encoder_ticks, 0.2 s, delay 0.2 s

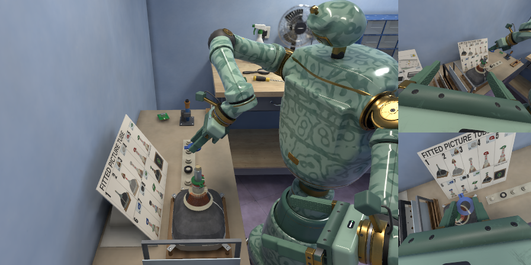R joints 120 3 -108 90 -137 108 79, 542 -19 1102, 55 -29 -78, -47 -88 0, 38. L joints 56 34 25 82 141 -141 -173, 533 393 1210, 49 -81 -31, -87 -50 -7, 110. Torso joints 338. Base. Camera 798 645 1620, -32 -77 -56, -92 38 -1
3413,2082,819,3077,493,3277,2951,38,2688,2436,2329,2984,3649,446,84,110,338,0,0,2048

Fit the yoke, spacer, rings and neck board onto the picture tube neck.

3391,1902,789,2811,529,3368,2959,28,2689,2436,2329,2984,3649,446,84,110,338,0,0,2048
